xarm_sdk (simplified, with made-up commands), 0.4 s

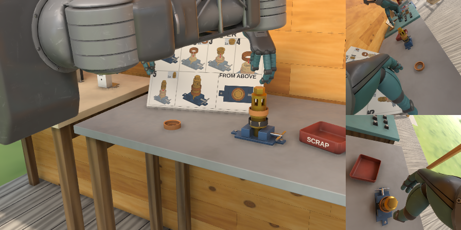R 638 -244 201, 16 19 -97, -63 -73 -25, 59, tips 15 10 125, 23 83 126, 6 84 125, -10 40 66. L 614 190 169, 0 -1 -100, -29 96 -1, 96, tips 15 12 123, 21 -106 124, 4 -106 125, -13 -107 122. Base. Camera -390 -657 483, 77 53 -34, 56 -83 -4
right.set_servo_cartesian([638.0, -243.8, 201.1, -165.5, 0.5, -40.8])
right.set_gripper_position(518)
right.move_thumb(15.0, 9.9, 124.6)
right.move_index(23.4, 83.2, 125.5)
right.move_middle(6.1, 83.6, 125.0)
right.move_ring(-10.1, 40.1, 66.1)
left.set_servo_cartesian([613.7, 190.3, 169.4, -179.5, -0.1, -163.1])
left.set_gripper_position(850)
left.move_thumb(15.1, 12.0, 123.1)
left.move_index(21.1, -105.7, 124.2)
left.move_middle(4.0, -106.2, 125.3)
left.move_ring(-12.5, -106.9, 121.5)
base.move(0.0, 0.0, 0.0)

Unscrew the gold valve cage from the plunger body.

right.set_servo_cartesian([650.2, -239.7, 196.1, -164.4, 0.4, -48.1])
right.set_gripper_position(521)
right.move_thumb(15.1, 9.6, 124.7)
right.move_index(23.4, 83.4, 125.5)
right.move_middle(6.0, 83.5, 125.5)
right.move_ring(-10.1, 40.1, 65.4)
left.set_servo_cartesian([613.5, 190.1, 169.3, -179.5, -0.1, -163.1])
base.move(-0.2, 0.0, 0.0)
